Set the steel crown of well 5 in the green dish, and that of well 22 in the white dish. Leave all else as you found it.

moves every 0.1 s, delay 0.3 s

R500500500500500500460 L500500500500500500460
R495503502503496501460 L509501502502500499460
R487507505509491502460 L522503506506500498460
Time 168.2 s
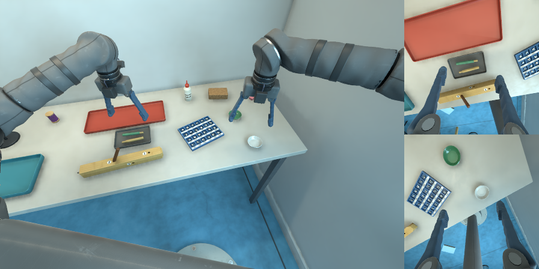C551 R539620360500600500599500483124e601546305 L424625371500600500599500483124e372574307

R480511508514486503500 L539506511510500496500
R475513509516484503460 L552508515514500495500
R474515510517483503460 L562510517516501493460
R473516510517482504460 L566511518517501493460
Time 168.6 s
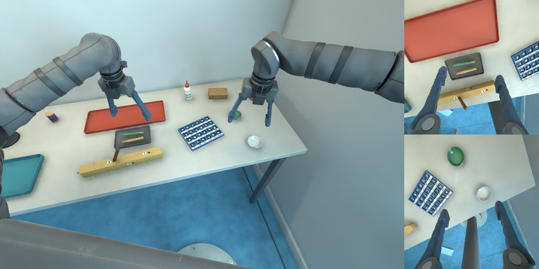C551 R537622361499600505599502489108e601547305 L428626372501600503599499483120e373575307

R474518509518482504460 L568512518518501492470e528533508
R474519509518482504461 L569512518518500492500e531535507
R474520509518482504500 L568513518518500492500
R473521510517482504500 L568514518519500492500
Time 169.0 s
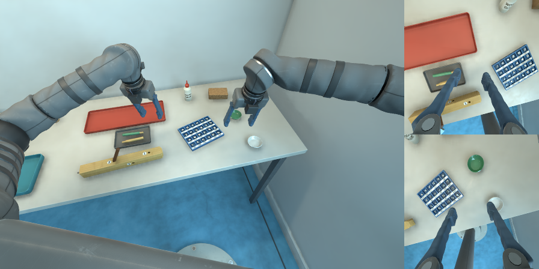C551 R528627364493597523599505509068e602551304 L448629377508598520598496482042e380582310

R473523509517482504500 L568516519519501492500
R473524509518482504500 L568518518519501492500
R475525507517483503500 L566519517518501493500
R478524506515485503500 L562519516517500493500
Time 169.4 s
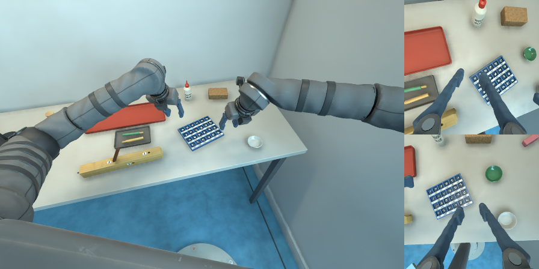C552 R525634367482590539595505531040e609558303 L475634383516591539598491481040e396593312

R484521505511489502500 L552518514515500494500
R490517504507493502500 L540516510511500496500
R495512502 L527513507508500497500
R497507501502498501500 L516511504505500498500
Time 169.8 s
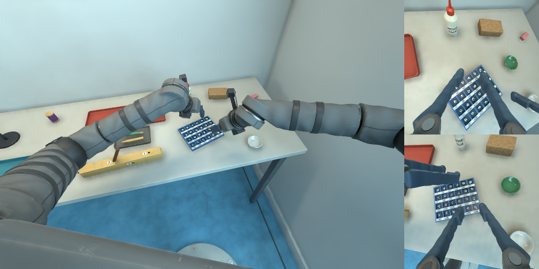C552 R517642369471582550588501548040e609568301 L496640389522580555597488479040e409604313

L509509502
R500501500 L504505501502500499500
hold
hold
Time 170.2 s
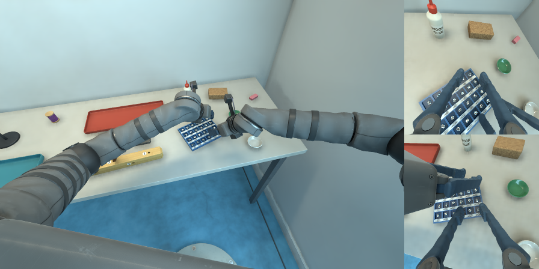C552 R514645370468579552585500553040e608572301 L505644391525575562597486478040e416609311

hold
R500501500 L500501500
R501508501 L501506502500501500500
R502515502500501500500 L503511503
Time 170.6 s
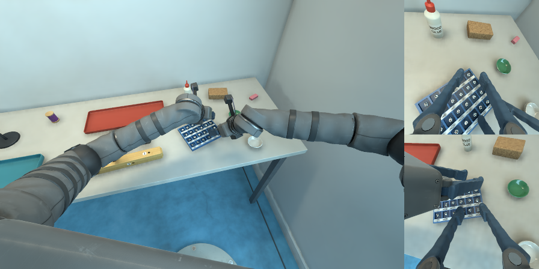C551 R510645370468579553585500552040e603572301 L501645392525574563596486477040e412610312

R502518501 L503513503
R501517501 L502511502
R501515500 L500509501
R500513500e498512497 L500507500
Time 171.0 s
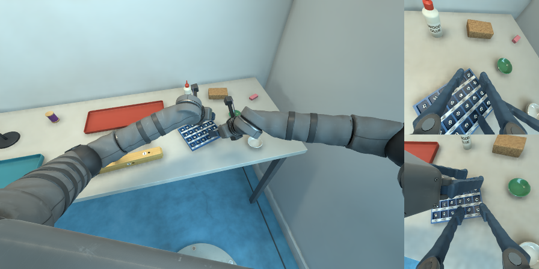C551 R510648371468579553585500552040e603574300 L501647392526574562596486477040e412610311

R501513499 L502505499
L505504498
L507503497
L508503497
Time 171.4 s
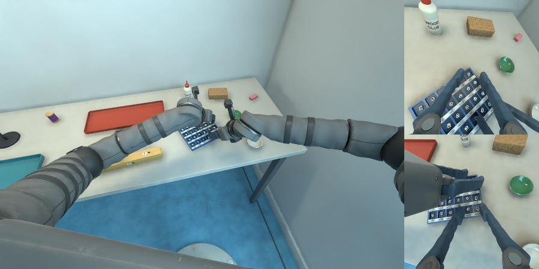C551 R510651371468578554585500552040e603577300 L501649393526573563596486476040e413611311

hold
L504502499
L501500500
L499498500
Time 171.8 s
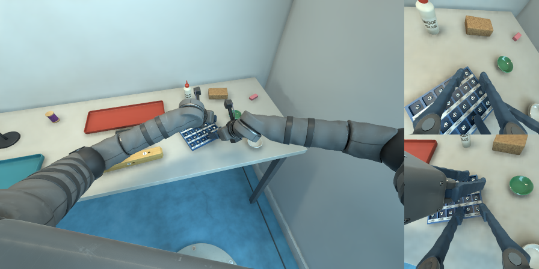C551 R510651371468578554585500552040e603577300 L503649392526573563596487476040e414612311

L495498502
R501513499 L491499503
L492500503
hold
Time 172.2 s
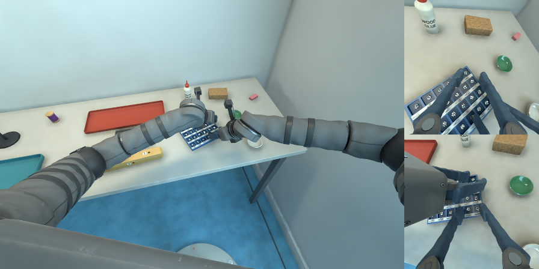C551 R510651371468578554585500552040e603577300 L503649392526574563596486476040e414612311

hold
L499500501
hold
hold
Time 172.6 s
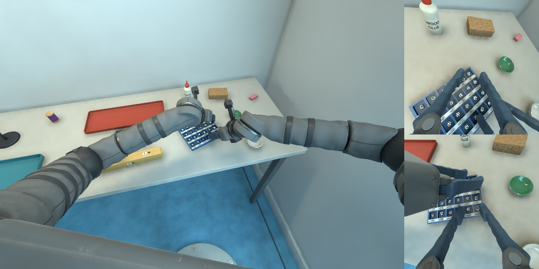C551 R510651371468578554585500552040e603577300 L501649393526574563596486476040e412611311

hold
hold
L500501501
hold
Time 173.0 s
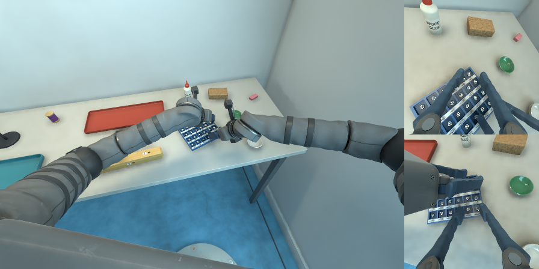C551 R510651371468578554585500552040e603577300 L501649393526574562596486476040e412611311

hold
L500501501
hold
hold
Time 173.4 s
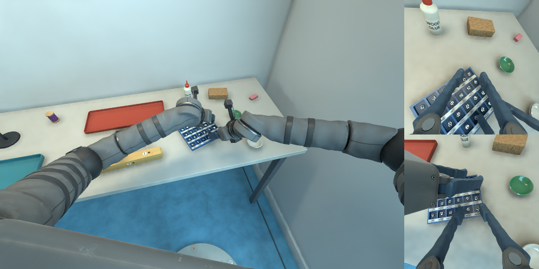C551 R510651371468578554585500552040e603577300 L501649393526574563596486476040e412611311

hold
hold
L499503501
L499506502
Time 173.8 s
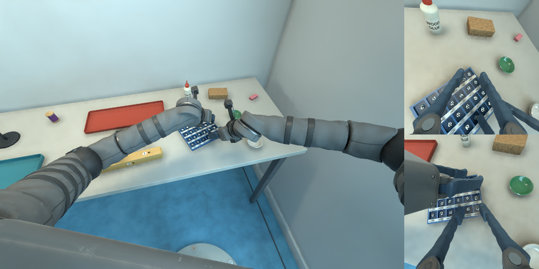C551 R510651371468578554585500552040e603577300 L501649393526574563596486476040e412611311

L499508502
L500507501
L502504500
L502502500499500499500
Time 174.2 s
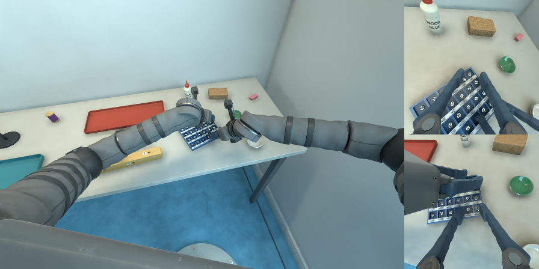C551 R510651371468578554585500552040e603577300 L501650393526574563596486476040e412611311

L502501501498500493500
L501499501496500485500e483498495
L500497501495500479500
L500496501494500476500
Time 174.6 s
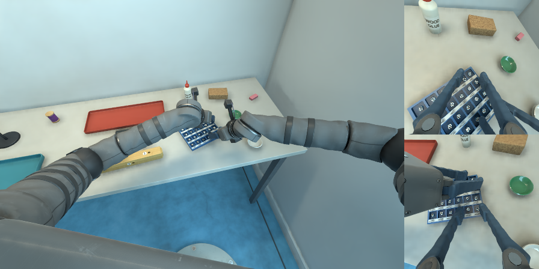C551 R510651371468578554585500552040e603577300 L501651393526574562596486476041e412612310

R501513499 L499496501494500476500
L499496501494500475500
L499496501494500476500
L499496501495500478500
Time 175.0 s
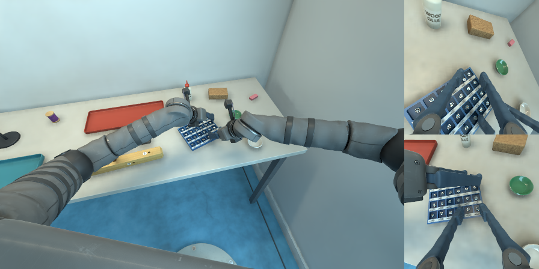C551 R510651371468578554586500552040e603577300 L501649393542569559591464478041e406611308

L500497501496500484500
L501497501
L503498501
L503498500
